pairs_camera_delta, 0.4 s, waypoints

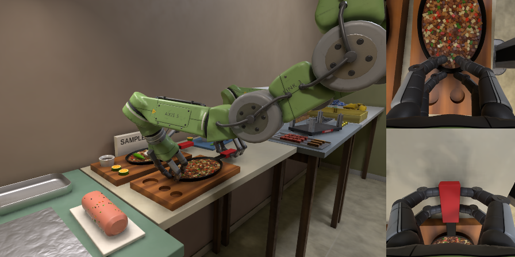R 154 116 1011, -1 97 23, 76 16 -64, 27, tips 19 -23 130, 18 21 129, -18 21 129, -18 -22 129. L -57 141 768, 31 76 57, 76 15 -63, 13, tips 18 15 147, 18 -14 147, -18 -14 147, -18 14 146. Base. Camera 365, 1 -97 -23

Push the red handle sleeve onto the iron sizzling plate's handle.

R: position x=-20 y=+5 z=-23 rotation rx=-0.2 ry=-0.1 rz=+0.1 grip=-15 thumb thumb_x=-1 thumb_y=+16 thumb_z=-8 index index_x=+0 index_y=-25 index_z=-15 middle middle_x=+0 middle_y=-25 middle_z=-15 ring ring_x=+0 ring_y=+27 ring_z=-16 | L: position x=+2 y=+0 z=+2 rotation rx=+0.3 ry=+0.0 rz=-0.2 grip=-1 thumb thumb_x=+0 thumb_y=-1 thumb_z=+0 index index_x=+0 index_y=+0 index_z=+0 middle middle_x=+0 middle_y=+0 middle_z=+0 ring ring_x=+0 ring_y=+2 ring_z=+0 | base forward=+0 left=+0 turn_left=+0.0
